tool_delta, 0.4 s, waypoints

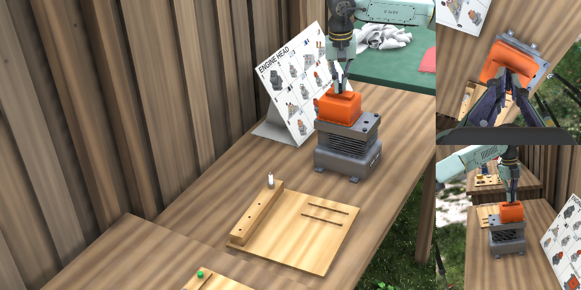R 269 815 1467, 0 100 0, 99 0 -13, 7. Base. Camera 1088, -6 56 83, 99 11 0

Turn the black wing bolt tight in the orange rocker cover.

R499500500500500610493 B500500500
